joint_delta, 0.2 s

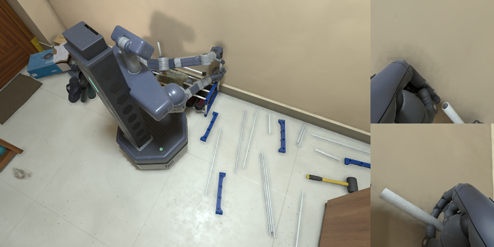R joints -46 35 55 40 17 35 50, 694 -61 315, 92 39 3, 39 -92 -3, 3, tips 18 33 106, 18 56 108, 6 45 62, -10 43 56, -22 42 51. L joints -14 57 -46 60 -18 -74 72, 676 -59 435, 45 2 -89, -87 -24 -44, 0, tips 21 -44 80, 17 -48 125, 7 -43 74, -10 -40 66, -22 -38 60. Torso joints 40. Base. Camera -304 -717 1586, 31 36 -88, 69 -72 -5

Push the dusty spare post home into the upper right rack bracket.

R501500500499500501501497t502515490i505478483m500500500r500499500l500500500 L498498499493497506505500t501500500i500501500m500500500r500500500l500500501 B500500500
